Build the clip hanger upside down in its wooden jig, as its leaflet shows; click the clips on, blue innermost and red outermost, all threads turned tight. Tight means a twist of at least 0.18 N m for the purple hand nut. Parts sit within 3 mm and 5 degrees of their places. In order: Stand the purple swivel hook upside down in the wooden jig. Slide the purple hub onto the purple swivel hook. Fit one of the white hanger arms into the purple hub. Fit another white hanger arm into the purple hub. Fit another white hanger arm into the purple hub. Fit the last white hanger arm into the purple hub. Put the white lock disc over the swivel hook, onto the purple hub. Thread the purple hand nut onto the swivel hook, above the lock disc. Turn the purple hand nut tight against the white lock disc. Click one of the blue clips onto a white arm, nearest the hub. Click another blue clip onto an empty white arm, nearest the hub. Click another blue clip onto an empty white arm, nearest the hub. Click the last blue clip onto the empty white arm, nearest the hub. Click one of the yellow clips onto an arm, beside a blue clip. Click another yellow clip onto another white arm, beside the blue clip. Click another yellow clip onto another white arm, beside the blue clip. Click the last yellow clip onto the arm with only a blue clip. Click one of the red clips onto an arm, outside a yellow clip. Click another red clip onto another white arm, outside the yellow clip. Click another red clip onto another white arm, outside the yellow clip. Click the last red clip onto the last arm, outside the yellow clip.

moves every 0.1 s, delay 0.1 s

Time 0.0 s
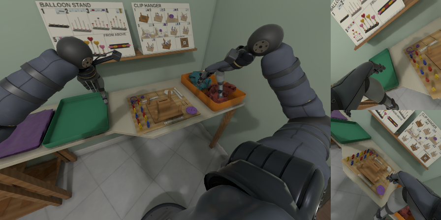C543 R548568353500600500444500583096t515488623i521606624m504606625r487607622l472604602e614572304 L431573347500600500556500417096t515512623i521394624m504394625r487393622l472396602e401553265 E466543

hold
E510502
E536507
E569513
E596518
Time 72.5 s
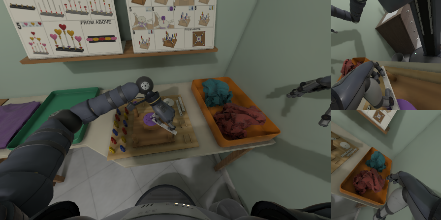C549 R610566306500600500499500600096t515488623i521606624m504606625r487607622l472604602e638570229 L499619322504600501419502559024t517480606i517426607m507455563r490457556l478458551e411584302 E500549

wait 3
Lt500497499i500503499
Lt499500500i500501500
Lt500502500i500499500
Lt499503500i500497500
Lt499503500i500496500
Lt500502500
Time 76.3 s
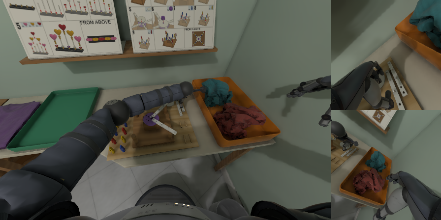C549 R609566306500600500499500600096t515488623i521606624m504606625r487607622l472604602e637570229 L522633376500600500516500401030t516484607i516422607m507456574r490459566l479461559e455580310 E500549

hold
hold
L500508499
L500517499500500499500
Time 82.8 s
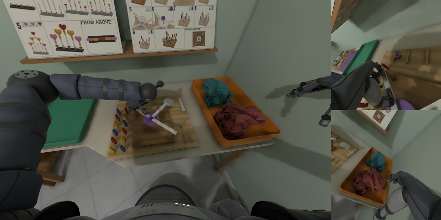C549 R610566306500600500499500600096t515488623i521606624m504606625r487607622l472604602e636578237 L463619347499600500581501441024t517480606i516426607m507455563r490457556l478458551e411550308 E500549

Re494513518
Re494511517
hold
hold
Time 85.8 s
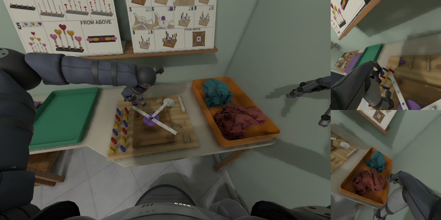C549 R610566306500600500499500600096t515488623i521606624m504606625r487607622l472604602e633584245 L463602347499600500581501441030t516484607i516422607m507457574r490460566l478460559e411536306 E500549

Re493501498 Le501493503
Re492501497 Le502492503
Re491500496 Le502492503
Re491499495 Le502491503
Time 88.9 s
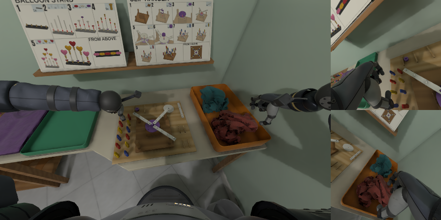C549 R593595322501600499496501600036t516510618i516579609m506544575r491541566l479539560e631589242 L439617338499600501546501411030t516484607i516422607m507457574r490460566l479461560e381542284 E500549

R465526534t500497502i501498497r499500500e483520537 L449497480500527500500
R465525534501498501500t500500497i500501500e476526538 L449497481499527500500
R466524533501498500500t500499494i499503500 L451497482499526500500
R468523531i500501500m500500501 L454498483500525500500
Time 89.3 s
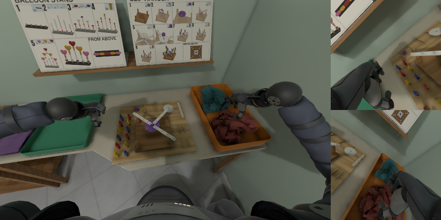C549 R578606337500600499493501600031t516514613i516577608m506544574r490540566l479539559e625595257 L417616329500600500507500400030t516484607i516422607m507457574r490460566l479461560e363551248 E500549

R469522530501499500500t500500497 L457498484500523500500e499519450
R468524531501498500500e468522526 L462497486500521500500e502510464
R466526533501498500500e464523527 L469498489500517500500
R464527535501498500500 L482500494500510500500
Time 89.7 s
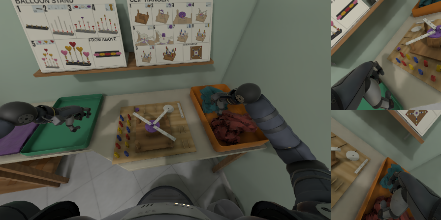C549 R564617350500600499491501600030t516516607i516578608m506544575r490540566l478539559e612604270 L399615322500600500473501404030t516484607i516422607m507457574r490460566l479461560e362560225 E500549

R464525536501498500500
R464526535501498500500 L500500500500501501500
R464526534
R464526534501498500500
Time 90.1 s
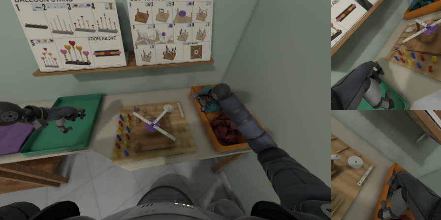C549 R549628364500600499488501599030t516516607i516578608m506544575r490540566l478539559e597609281 L394614320500600501464501407030t516484607i516422607m507457574r490460566l479461560e362561222 E500549

R464526534
R464526535501498500500
R467526533
R478527521
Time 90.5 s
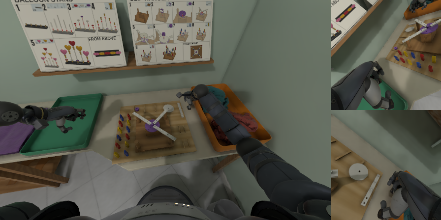C549 R533640379500600499485501599030t516516607i516578608m506544575r490540566l478539559e581609291 L394614321500600501464501407030t516484607i516422607m507457574r490460566l479461560e362561222 E500549

R490527509
R498518502
hold
R500500500
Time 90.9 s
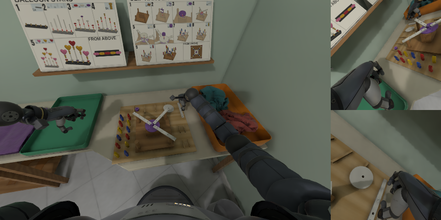C549 R527650385500600499485501599030t516516607i516578608m506544575r490540566l478539559e573610293 L394614321500600501464501407030t516484607i516422607m507457574r490460566l479461560e362561222 E500549

hold
R500501500
R501508500501499500500
R501516500
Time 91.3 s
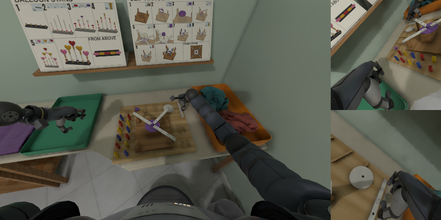C549 R527650385500600500485500599030t516516607i516578608m506544575r490540566l478539559e573610293 L394614321500600501464501407030t516484607i516422607m507457574r490460566l479461560e362561222 E500549

R501520500
R500519500
R500512500
hold
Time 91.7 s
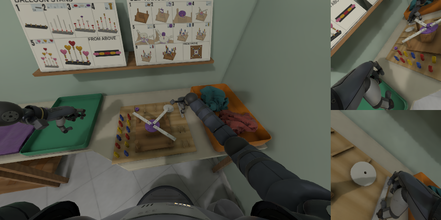C549 R527658385500600500484500599030t516516607i516578608m506544575r490540566l478539559e572612291 L394614321500600501464501407030t516484607i516422607m507457574r490460566l479461560e362561222 E500549

R501500500
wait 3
Rt501505500i501495500
hold
Ri500495500
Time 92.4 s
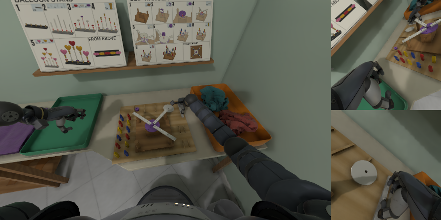C549 R527659385500600501484499599028t516517607i516577608m506544575r490540566l478539559e572612291 L394614321500600501464501407030t516484607i516422607m507457574r490460566l479461560e362561222 E500549

Rt500500499i500499499
Rt500502499i500497499m500500498r500500499
Rt500505499i501494498m500500497r500500497l501500497
R500497500t500506499m500500497
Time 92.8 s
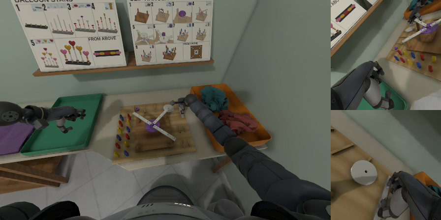C549 R527659385500600501484499599025t516518607i517574607m506544574r490540566l478539559e572612291 L394614321500600501464501407030t516484607i516422607m507457574r490460566l479461560e362561222 E500549

R500491500t500506498i501494498m500500497r500500497
R500484500t501507498i501494498m500500497r500500497l501501497
R500478500m500500497
R500469500500499500500t500506499m500500497r500500497l500501498
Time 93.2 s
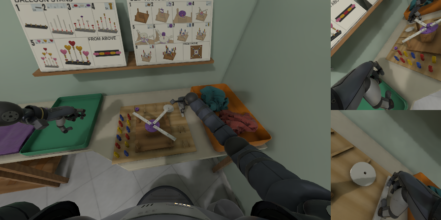C549 R527655385500600501484499599024t516520606i517573607m506544570r490540562l479539556e572611291 L394614321500600501464501407030t516484607i516422607m507457574r490460566l479461560e362561222 E500549

R499456499m500500497r500501497l500500498
R493451492500492500500e510486509
R484455482499482500500m500500497r500501497l500501498e513487506
R476467473499473500500
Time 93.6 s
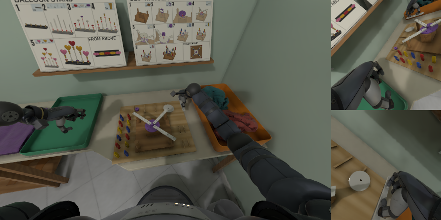C549 R526638384500600501479499598024t516520607i517573607m506544566r490541559l479540553e575607294 L394614321500600501464501407030t516484607i516422607m507457574r490460566l479461560e362561222 E500549

R470481467499467500500
R468490464500464500500m500501498r500501499l500501499
R468492463500463501500
R468493463499463501500
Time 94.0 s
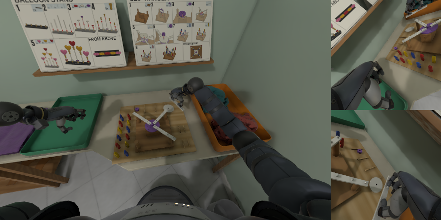C549 R516628372500600501443500582024t516520607i517573607m506544564r490541557l478541551e579605295 L394614321500600501464501407030t516484607i516422607m507457574r490460566l479461560e362561222 E500549

R467493463499463500500
R467492463499462500500
R467492463499462501500
R467492464499463501500
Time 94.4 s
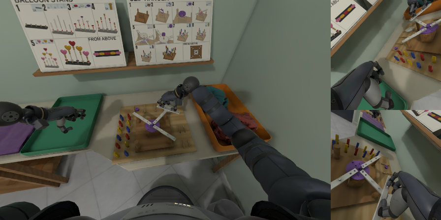C549 R501625354500600501406500533024t516520607i517573607m506545563r490542556l478542551e577604297 L394614321500600501464501407030t516484607i516422607m507457574r490460566l479461560e362561222 E500549

R467493463499463500500
R467492463499463500500
R467492463499463500500
R467492463500464500500e469485513
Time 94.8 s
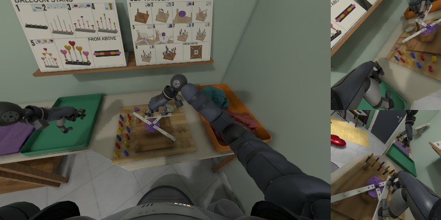C549 R487621338500600500402500478024t516520607i517573607m506545563r490542556l478542551e567601301 L394614321500600501464501407030t516484607i516422607m507457574r490460566l479461560e362561222 E500549

R467492464500464501500e470479514
R470499466499466501500e471478513
R474512470499470500500e472485507
R482523479499479500500e480492503
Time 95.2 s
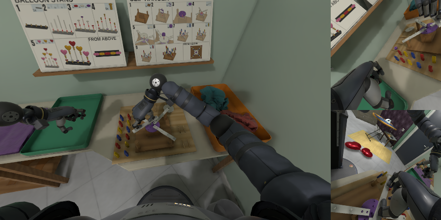C549 R473619322499600500428500431024t516520607i517573607m506545563r490542556l478542551e554593307 L394614321500600501464501407030t516484607i516422607m507457574r490460566l479461560e362561222 E500549

R492530491500491500500e493501499
R499525498
R501512500
hold
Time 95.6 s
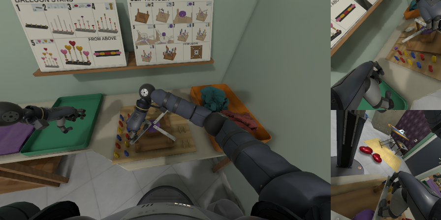C549 R468630317500600500442500419024t516520607i517573607m506545563r490542556l478542551e549592307 L394614321500600501464501407030t516484607i516422607m507457574r490460566l479461560e362561222 E500549

R500500500
hold
R500501500
R501503500
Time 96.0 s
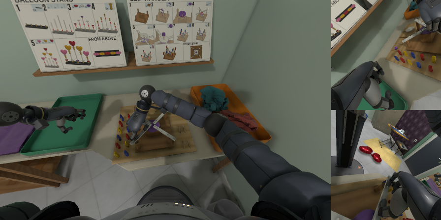C549 R468630317500600500442500419024t516520607i517573607m506545563r490542556l478542551e549593306 L394614321500600501464501407030t516484607i516422607m507457574r490460566l479461560e362561222 E500549

R500505499
R500506499
R500506500
R500505501
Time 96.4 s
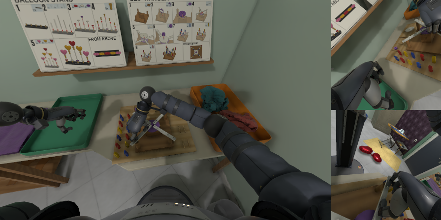C549 R468632316500600500442500419024t516520607i517573607m506545563r490542556l478542551e549594306 L394614321500600501464501407030t516484607i516422607m507457574r490460566l479461560e362561222 E500549

R500505500
R500505500
R501505500
R500504500
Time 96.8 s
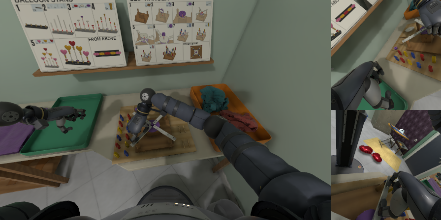C549 R468635317500600500442500419024t516520607i517573607m506545563r490542556l478542551e549595305 L394614321500600501464501407030t516484607i516422607m507457574r490460566l479461560e362561222 E500549

R500503500
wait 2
Rt500504499i500496499
Rt500501500i500499500
Rt500498500i500501500
Rt499497500i500503500
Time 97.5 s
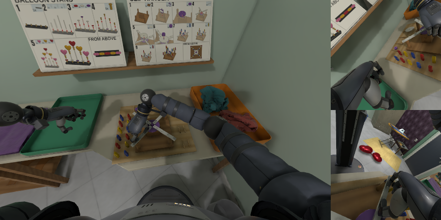C549 R468636317500600500442500419024t516520607i517574607m506545563r490542556l478542551e549595305 L394614321500600501464501407030t516484607i516422607m507457574r490460566l479461560e362561222 E500549

Rt499496500i500503500
hold
Ri500502500
hold
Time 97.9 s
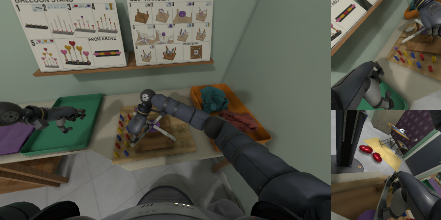C549 R468636317500600500442500419029t515516607i517577607m506545563r490542556l478542551e549595305 L394614321500600501464501407030t516484607i516422607m507457574r490460566l479461560e362561222 E500549

Rt501498500
hold
R501497500
R501490500
